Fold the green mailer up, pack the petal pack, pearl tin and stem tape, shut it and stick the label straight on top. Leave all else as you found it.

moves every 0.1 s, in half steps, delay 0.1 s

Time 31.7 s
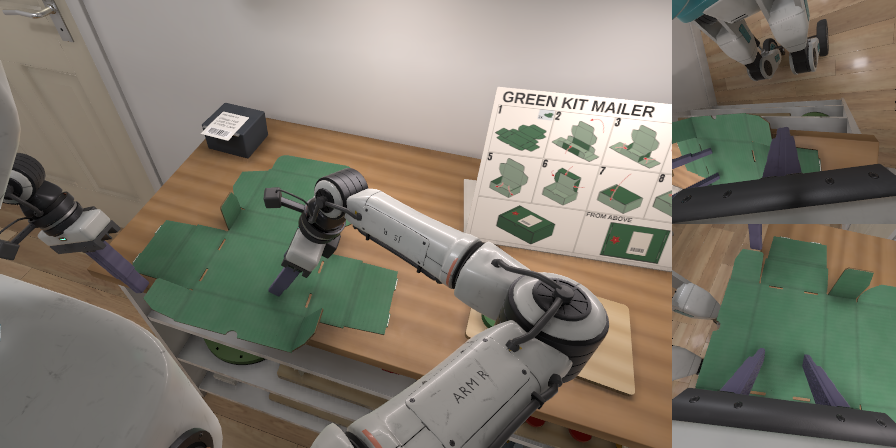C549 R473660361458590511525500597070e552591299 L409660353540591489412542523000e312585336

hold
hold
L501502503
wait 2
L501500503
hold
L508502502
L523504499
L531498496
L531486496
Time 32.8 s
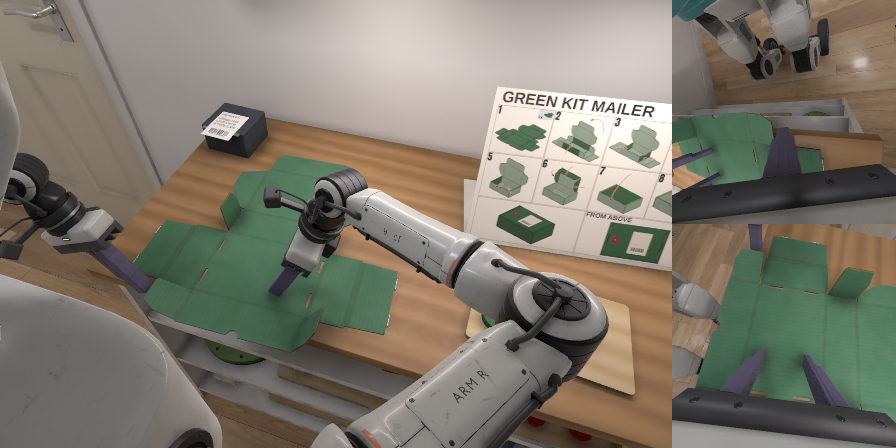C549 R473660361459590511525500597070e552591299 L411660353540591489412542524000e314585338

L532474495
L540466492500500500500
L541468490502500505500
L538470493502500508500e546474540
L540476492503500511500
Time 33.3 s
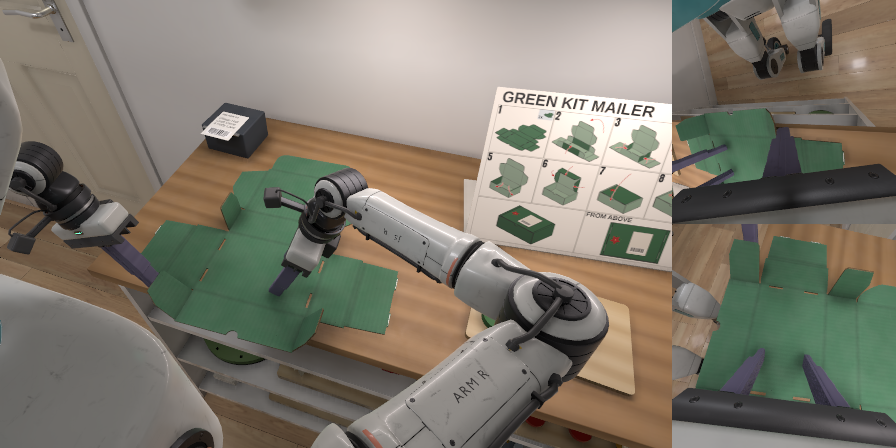C549 R473660361459590511525500597070e552591299 L419653351538592490411539524000e320582345

L546482490502500513500
L549492488502500510500
L549502488501500507500
L549512490
L546520490498502495500
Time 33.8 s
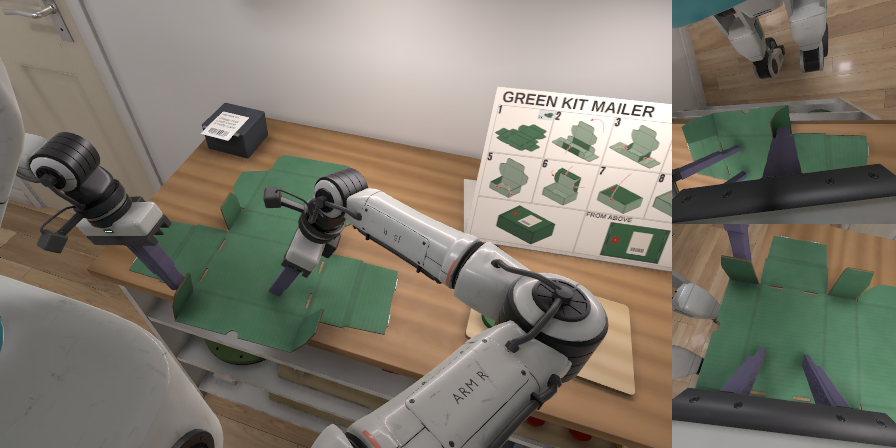C549 R473660361459590511525500597070e552591299 L432649347528596492408529524000e338576357

L540528492498502490500
L533532493498500492500
L525534495498500492500
L515534497498500492500
L504528500498500495500
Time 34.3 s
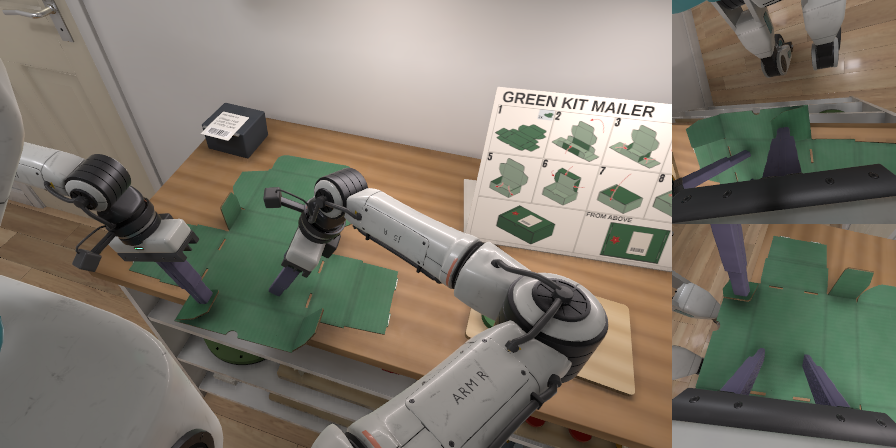C549 R473660361459590511525500597070e552591299 L442656345534594491409535524000e346581361

L502518501
hold
L501512503
hold
hold
R508490498503494499460 L501474498
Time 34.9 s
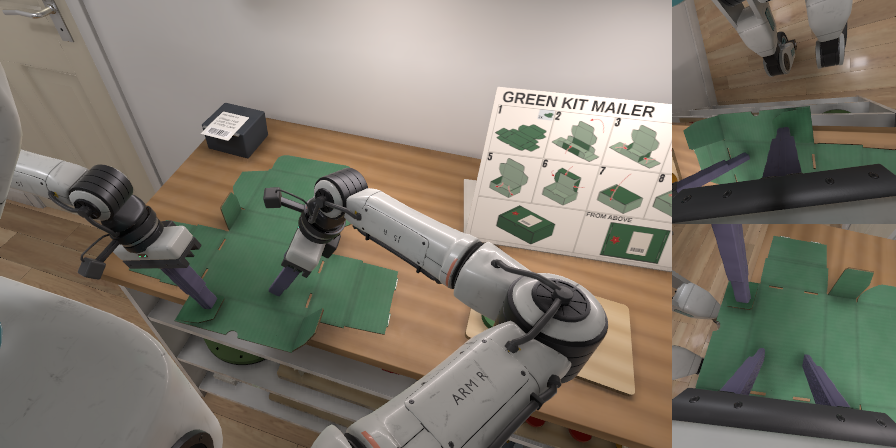C549 R473660361459590511525500597070e552591299 L443659344536593490410537524000e345583361

R517460493506484497460 L503438499497494501500e496464498
R527438492519462494460 L508424506487468502500e499456497
R537444486529440493460 L514436516475442505540e503464499
R555468477532430492464 L526464541468428505540
R571482472532428492500 L539488564467424507540
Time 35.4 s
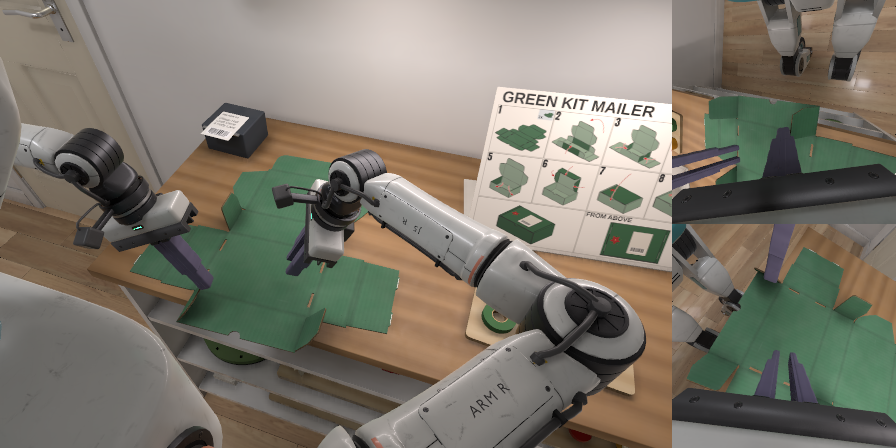C549 R480649358459591511491484598007e555587294 L445644347537592489407536491001e345576361

R581492466532426492500 L546512576467422507540
R583498463532426492500 L547526582469422506540
R580500463532428490500 L538538577469424506537
R574500462532428490500 L530546563469424506500e529516509
R552504457532428490500 L519558542469424506500
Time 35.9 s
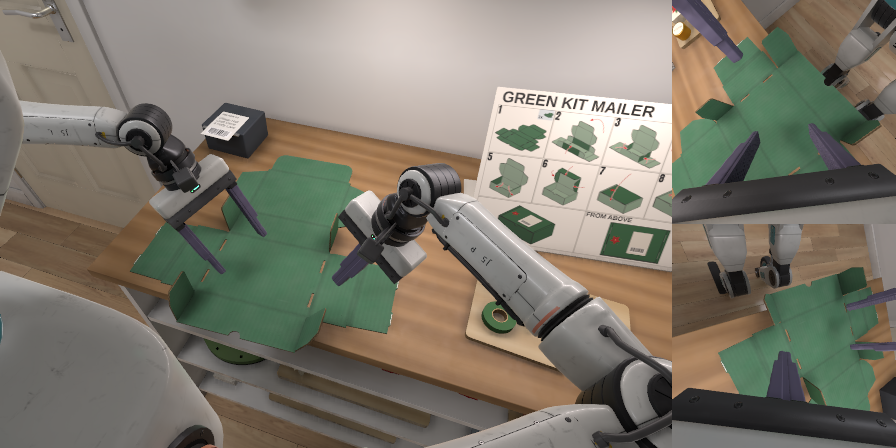C549 R502647349459590512432461562000e563588276 L456650367539591488438516423090e355579364

R530510448530432491500 L509564521472430506500
R506518438517458493500 L502556505483458502500
R487524434505484498500 L500540500496486500500
R474526443 L496530498
R465526459
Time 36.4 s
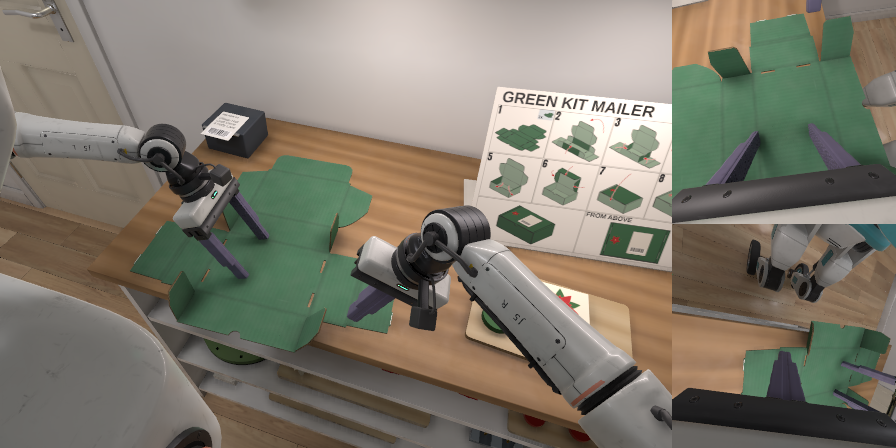C549 R506651333459590512412457522000e566588259 L458660372542590489474500403089e358583365

R456514486496500498500 L496530498
R447500506496500495500
R450486517498500492500e492496562
R459478514497500489500e492486562
R459480514498500487500e487488568 Le505510498
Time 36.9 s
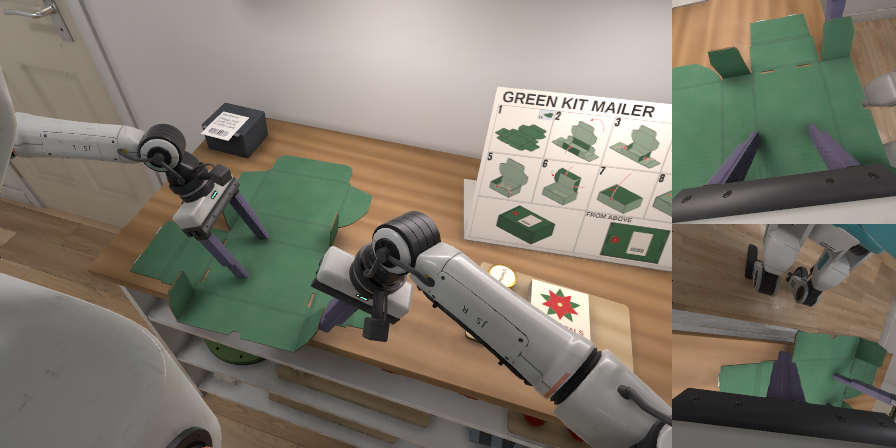C549 R493651331463593510410462523000e566589265 L458660372542590489474500403089e358584365

R454488514496500486500
R450496517496500491500
R451506515
R456516515501500503500
R459526514502500508500
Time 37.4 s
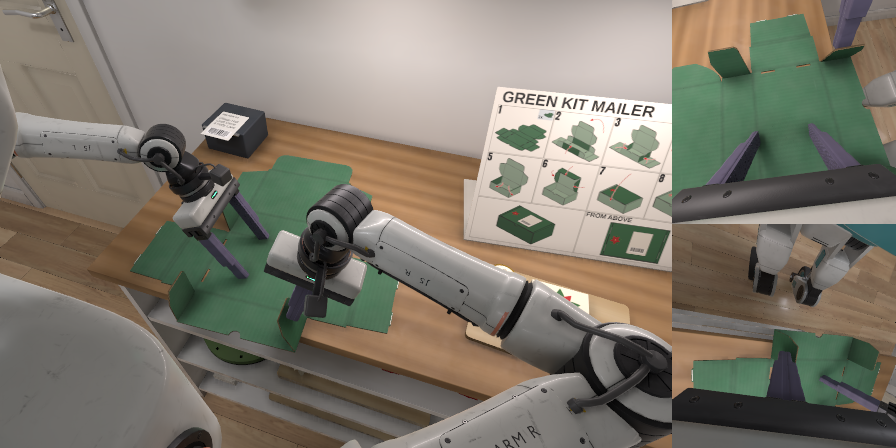C549 R481650334471596508408470524000e561588283 L458660372542590489474500403089e358584365

R464532513502500508500
R469532511501500507500
R480534508501500507500
R491532504502500508500
R499522502
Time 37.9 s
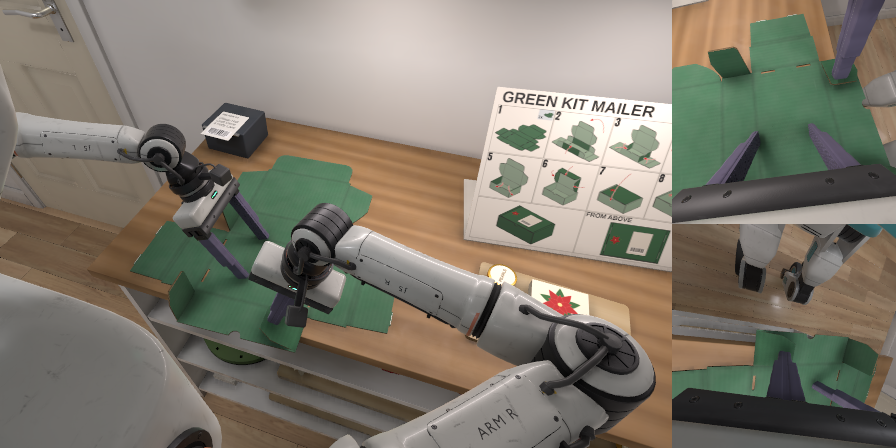C549 R472658337465593509410464524000e558593288 L458660372542590489474500403089e358584365

R501514503
hold
hold
R504472497
R508436498496500498500
R519422508498500492500e502452508
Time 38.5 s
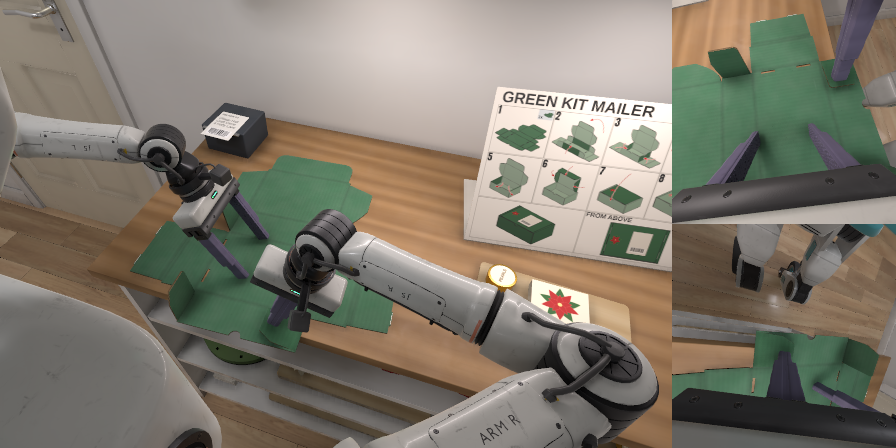C549 R472657336464593510410463523000e558593287 L458660372542590489474500403089e358584365

R530436520496500486500
R546462540494500486500
R562486558494498486500
R577502559497498485500
R589512550497500485500
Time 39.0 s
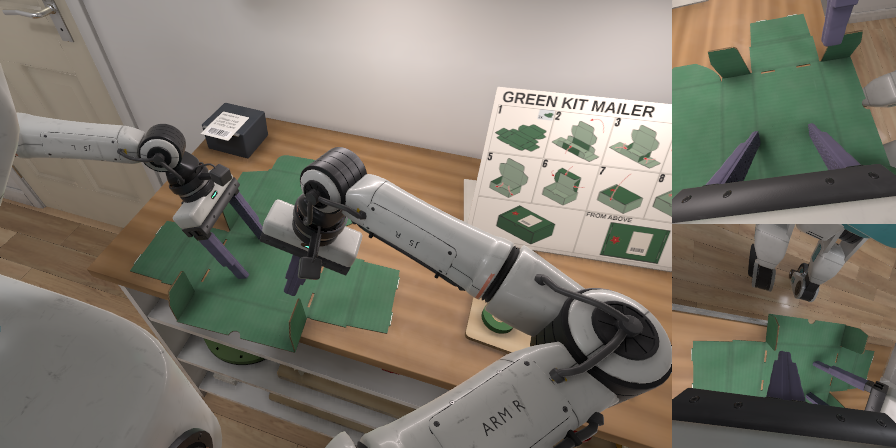C549 R483643344474596506407473524000e557584291 L458660372542590489474500403089e358584365

R599520527495500484500
R603526507496500482500
R605528494498500483500e520496463
R605528490497500485500
R600526490495500484500
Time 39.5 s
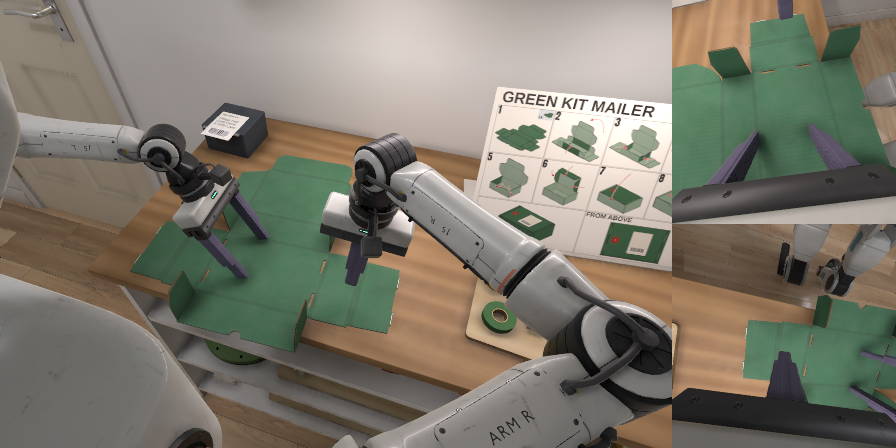C549 R509648349489599503404488524000e560584286 L458660372542590489474500403089e358584365

R592530490495500484500
R566538494498500487500
R539546498
R518546500499500497500
R504540502
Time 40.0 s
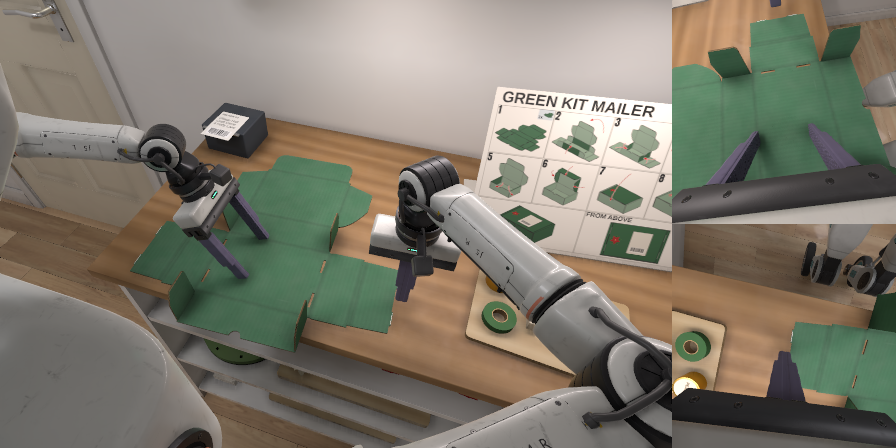C549 R529657347499600500403499524000e562586279 L458660372542590489474500403089e358584365

R491522504
R483506507
hold
hold
hold
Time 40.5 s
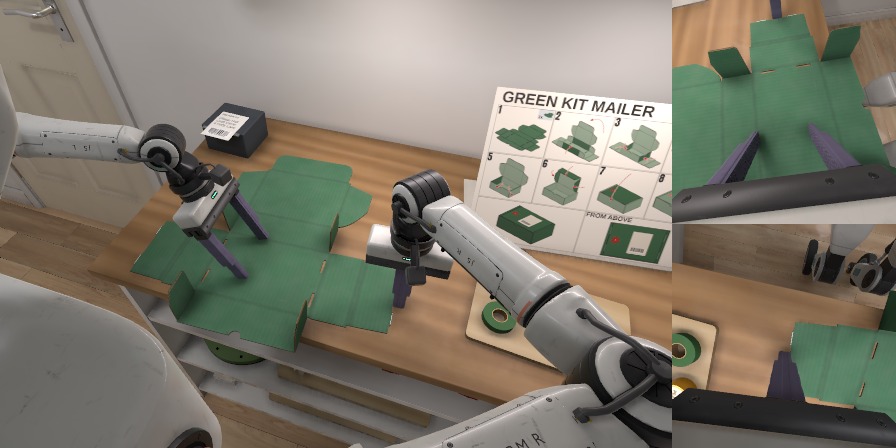C549 R528662347501600500403501524000e562588281 L458660372542590489474500403089e358584365

R495498504
R494494503
R493488505
R493482505
R488476505502500510500
R486472506504500518500
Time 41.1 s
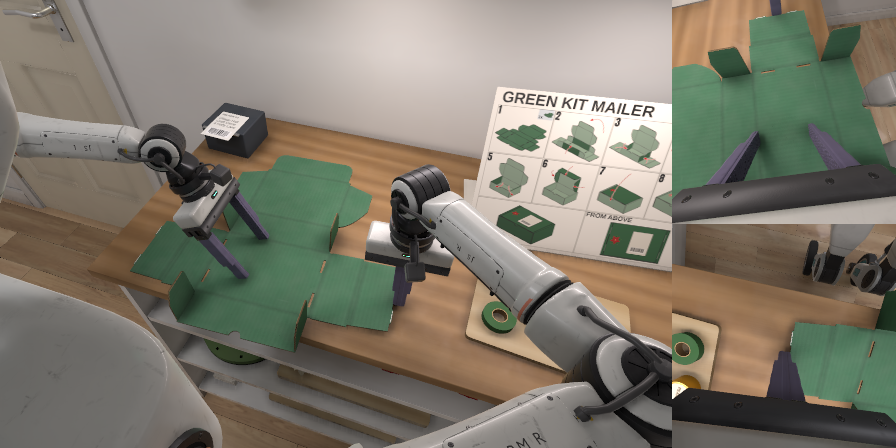C549 R528659347501600500403501525000e562587281 L458660372542590489474500403089e358584365

R480470508507498524500
R475468509507498529500
R468472510507500533500
R462478512508500536500
R457494513508500536500
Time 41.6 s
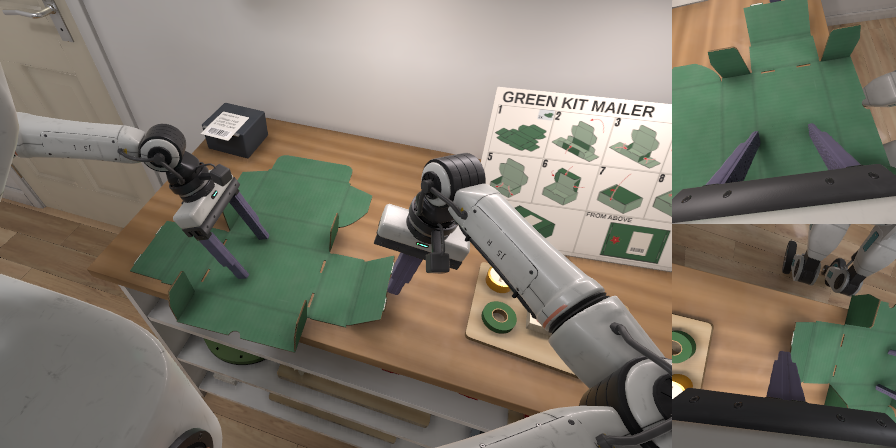C549 R524651348480598505405480524000e564587275 L458660372542590489474500403089e358584365

R451514515507500533500e503514486
R454542514505500525500e500516496
R469556511502500513500
R484548505498500495500
R492540502494500477500
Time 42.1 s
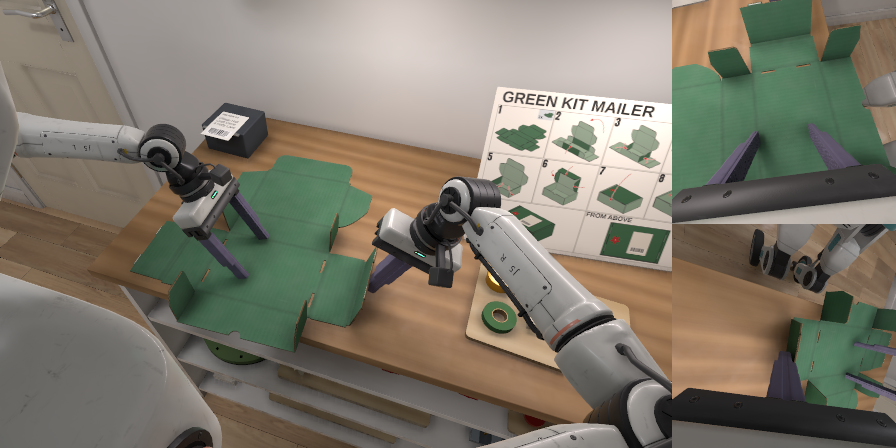C549 R514655351458590511413457522000e564590272 L458660372542590489474500403089e358584365

R494528503490500463500
R495530502487498457500
R495534502486498454500
R494518508490500459500
R490502506495500475500
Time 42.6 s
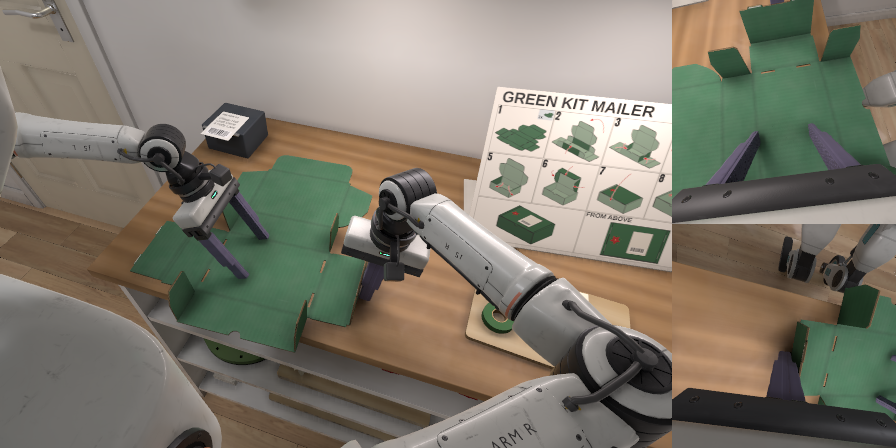C549 R513662351489599502404488524000e560589286 L458660372542590489474500403089e358584365

R488500505498500492500
R488494505
R488488505
R488478505
R486472506
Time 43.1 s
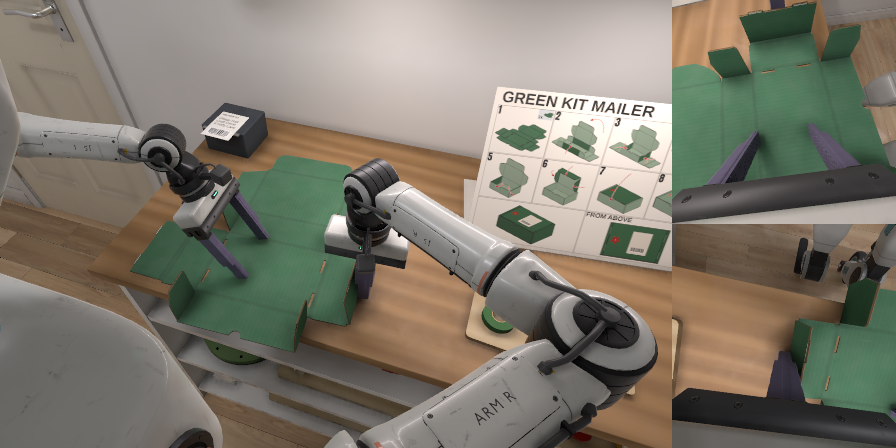C549 R512660351501600500403501525000e556587292 L458660372541590489474500403089e358583365

R481468506
R476466507
R470470509504500518500
R466474509507500533500
R463482510509498539500
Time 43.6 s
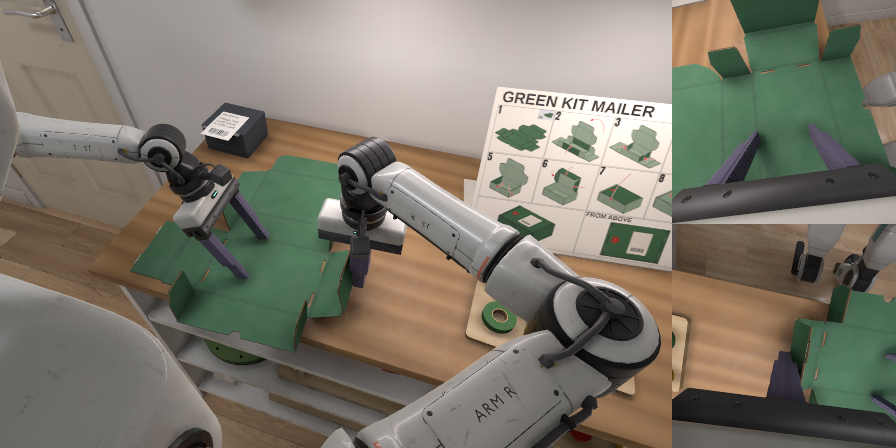C549 R509652352497600501403497525000e556584292 L458660372542590489474500403089e358583365

R460488511509498539500
R459492512509500539500
R464490513510500537500
R467492512507500529500e509508480
R476496510505500521500
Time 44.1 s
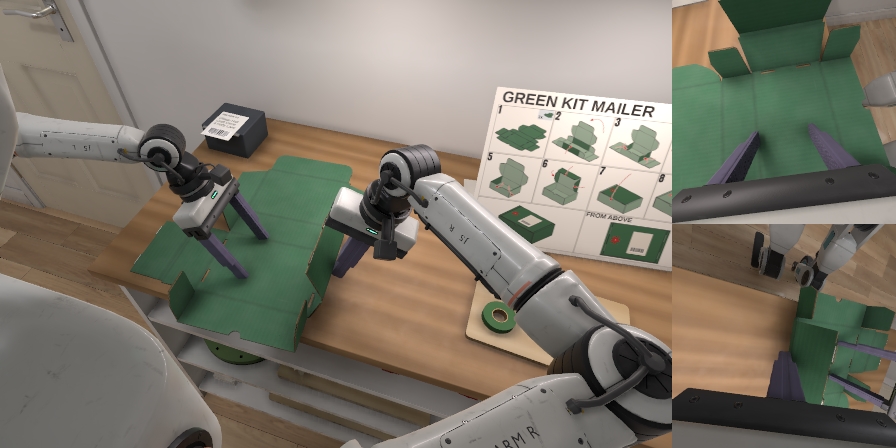C549 R499647354463593509410462522000e561589283 L458660372542590489474500403089e358584365

R511504501502500505500
R549510490498500495540
R570510478
R571506468496506495500
R549504451485534490500
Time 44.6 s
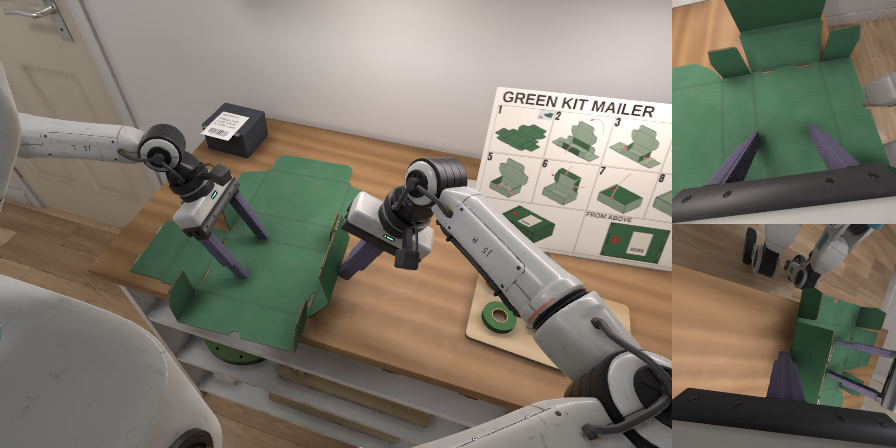C549 R505648352458590511412457521000e563589277 L458660372542590489474500403089e358584365

R519504435474562484500
R492508417467576480500
R477508406465580481500
R462510405465580481500e499484506
R448510411463580480500
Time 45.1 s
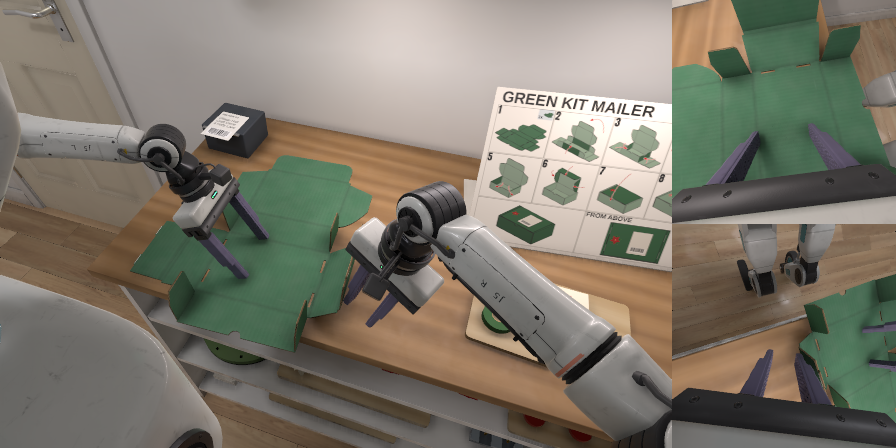C549 R509649333477597507434479572040e566586266 L458660372542590489474500403089e358584365

R437510423465580481500
R430512436465578481500
R428508460466578482500
R430502483468574483500
R437500503479548489500e457494586
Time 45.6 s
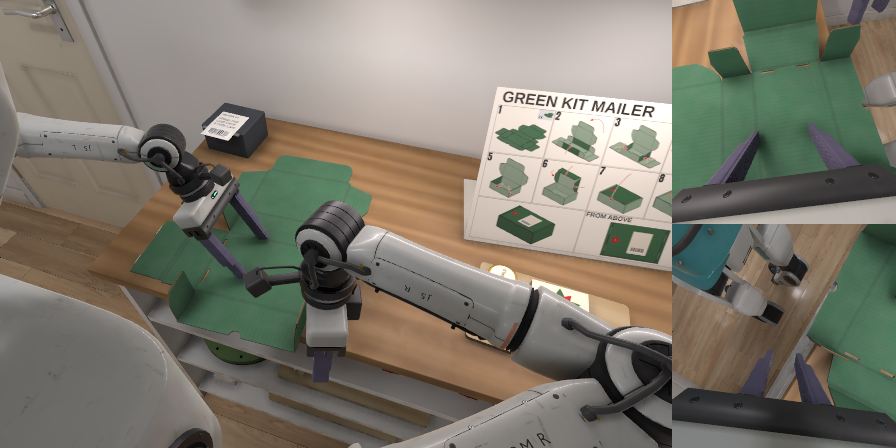C549 R492651313494599486502514599040e560584284 L458660372542590489474500403089e358584365

R448498513490518497500e465494561
R469498511e481498528
hold
hold
R501502503
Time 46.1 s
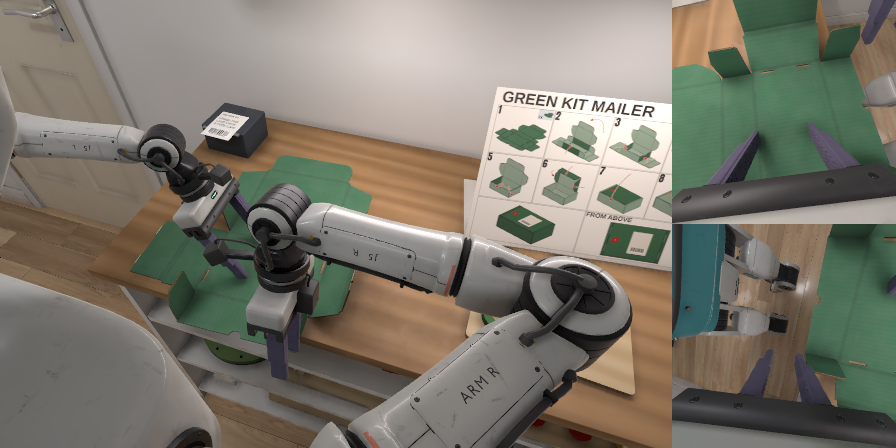C549 R480650314495597478524523594040e552583298 L458660372542590489474500403089e358584365

R501502503500500500500
hold
R502502505503500499500
R504502514505500498500
R505498521508500498500
R507490524510500498500
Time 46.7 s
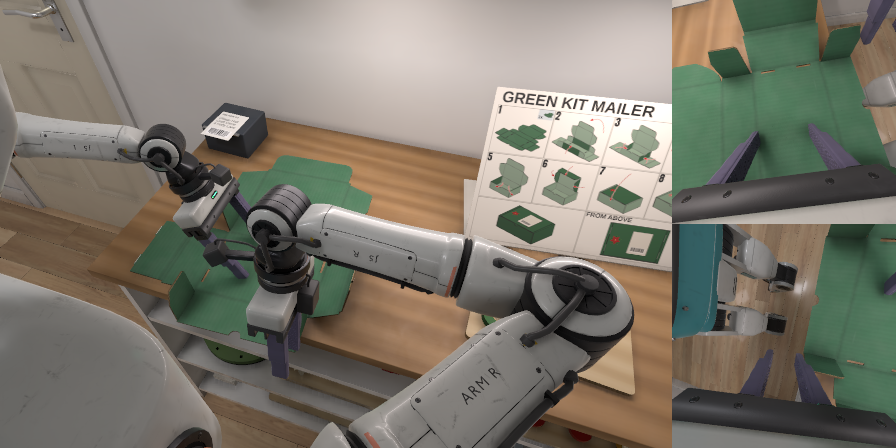C549 R481650315495598480524520595040e553583298 L458660372542590489474500403089e358584365

R507482529513500498500
R510478537518500496500
R512480542521500495500
R512484549519500494500
R514490555518500496500
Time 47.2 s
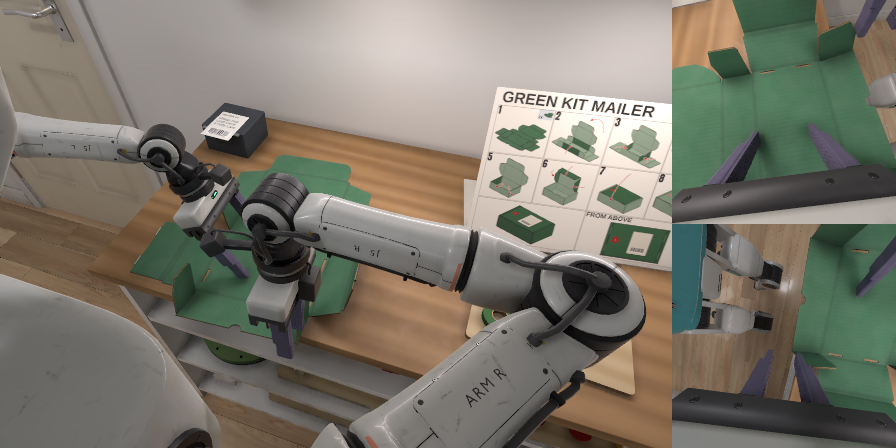C549 R482646322498600493524507597039e553580297 L458660372542590489475500403089e358583365

R513500557520502497500
R515510553518502496500
R512516545516500495500
R512520538514500496500
R509522530510500498500
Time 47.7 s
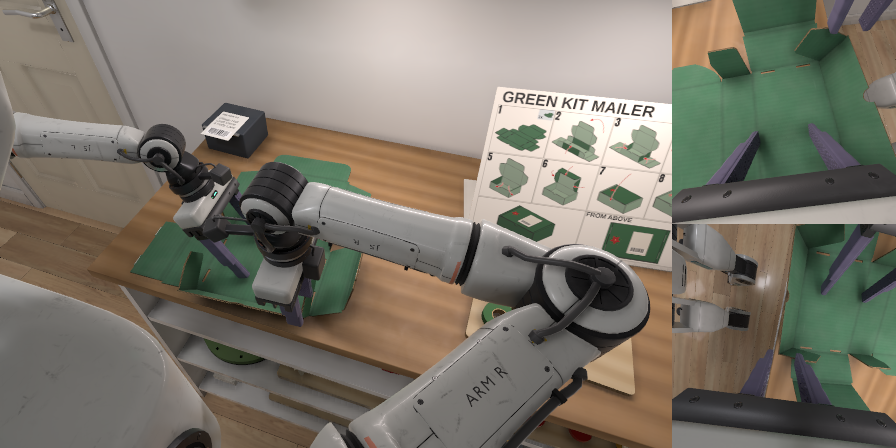C549 R485643334503599510524490596040e553578298 L458660372542590489475500403089e358584365

R508520520504500500500
R504516509
hold
hold
hold
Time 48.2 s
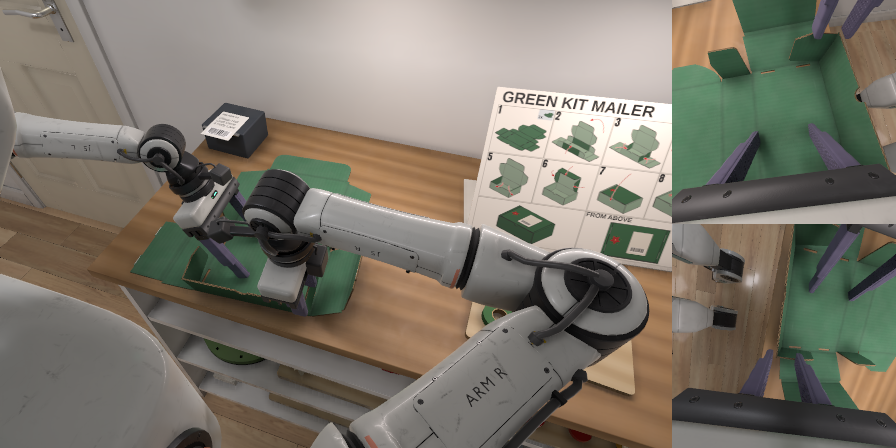C549 R486645339504598517524483596040e553579297 L458660372542590489475500403089e358584365

R508512515509498496500e501494498
R514510530522496493500e504498493
R507502529523498494500e506500494
R492496519520500497500
R467496519512500502500
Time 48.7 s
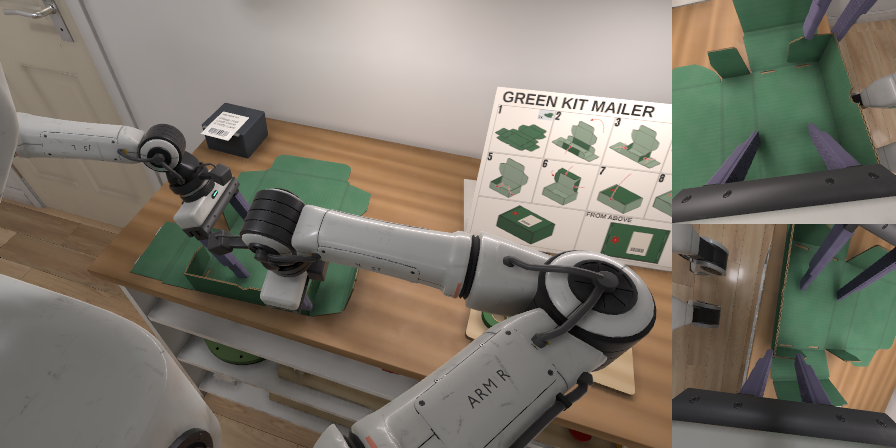C549 R488645343507595531521469592041e553579296 L458660372542590489475500403089e358584365

R443504522502498513500
R431522524490496519500
R431540523479496523500
R432564521473496526500
R454566519472498523500
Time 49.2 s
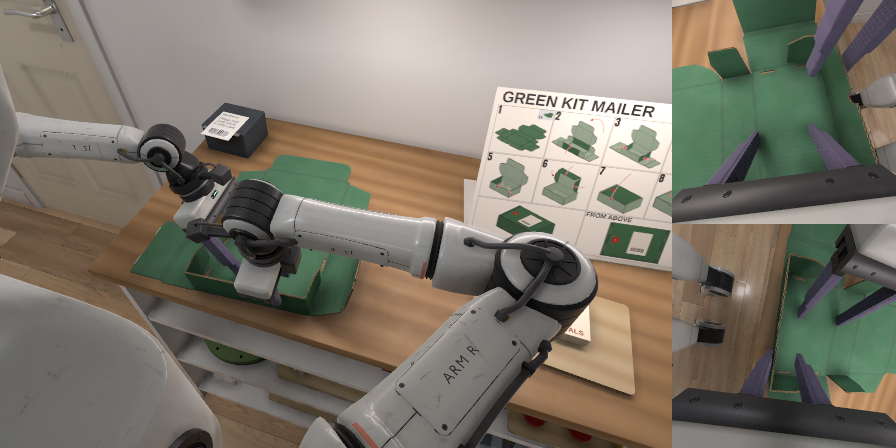C549 R473651347495597522523480595041e547582305 L458660372542590489475500403089e358584365

R472558515474498523500
R485544508478498520500
R494530506489498512500
R500522504
hold
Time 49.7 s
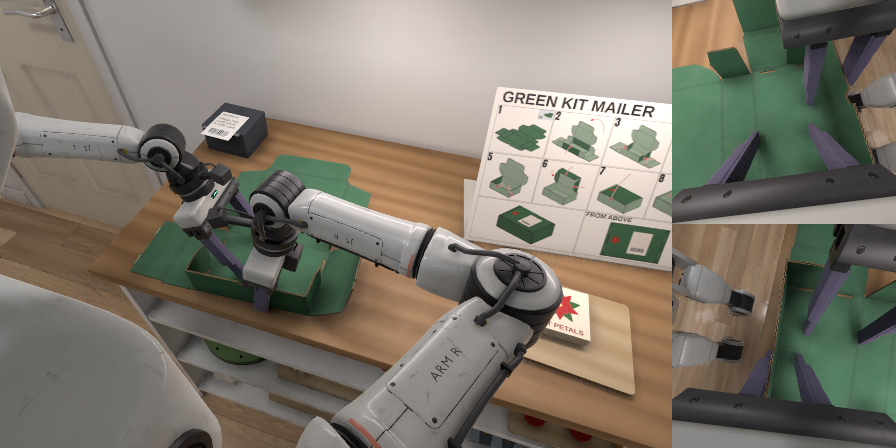C549 R467661349480598504523500597040e544592307 L458660372542590489475500403089e358584365

hold
R501522503 L499502502501502503507
L499478511500502504500
L499468536504502514500
L495476561507500526500
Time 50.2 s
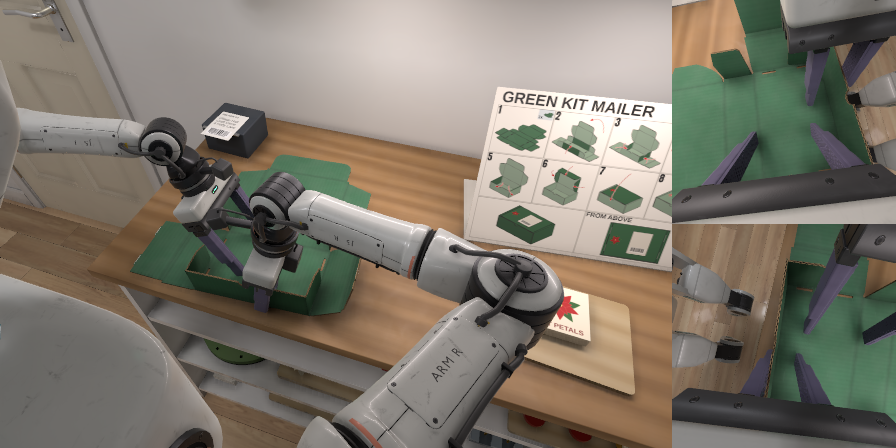C549 R467661349480598505523500597039e545592307 L458657374539591489475499403096e359583365

R501522503495500502500 L489492576508498532500
L480502580510498532500
L463502566510498532500
L446502546508498532500
L446502530507500524500
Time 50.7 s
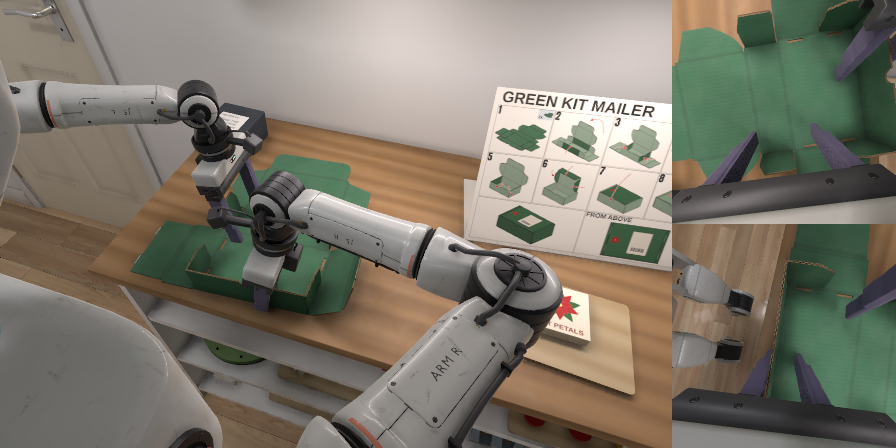C549 R467661349480598505523500597039e544592307 L451655391511599497476499403096e375576366

L453504516506500519500e499482497
L470504497e492484498
L487500482
L492492480
L495482479
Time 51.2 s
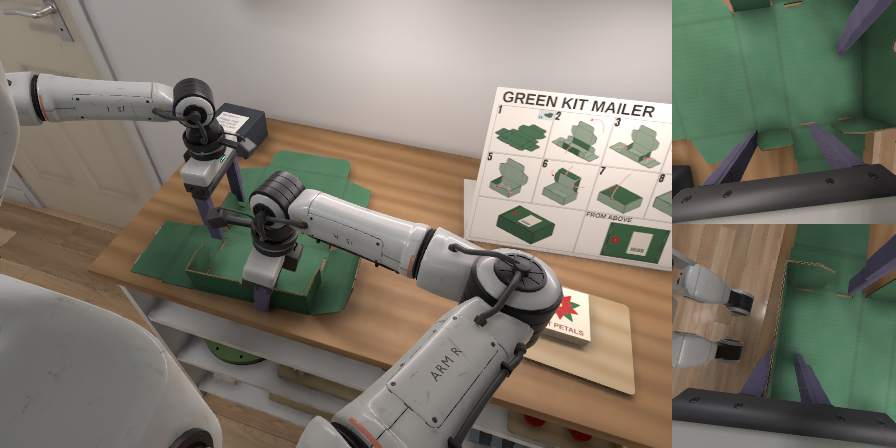C549 R467661349480598505523500597039e544592307 L443654392501600501477501403097e374572366

L494476472
L494476465
L490480459
L490484451
L490490447
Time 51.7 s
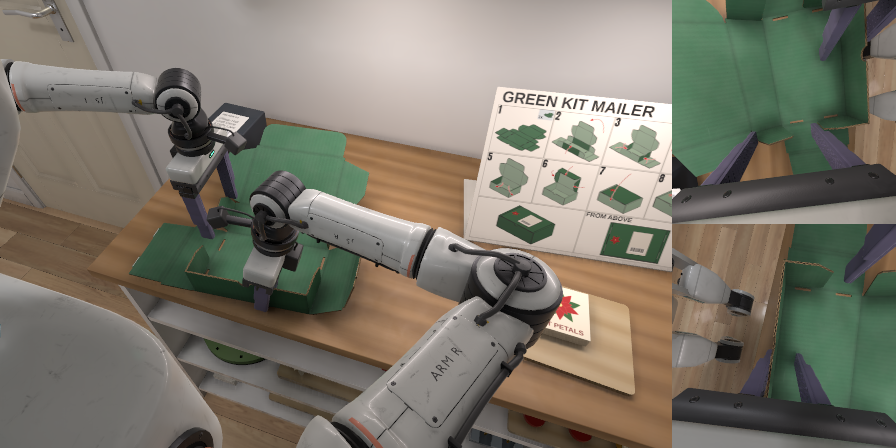C549 R467661349480598505523500597039e545592307 L441646386501600503477503403098e370567365

L488498446
L487506448
L488512451
L488518458492500502500
L490522468492500502493
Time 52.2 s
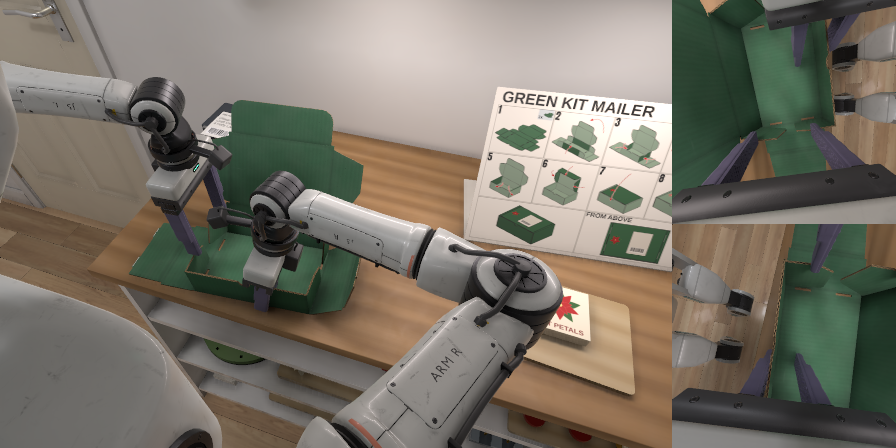C549 R467661349480598505523500597040e544592307 L438644373501600503477503403097e365564364

L494524481
L497526494495500502476
L498526499
hold
hold
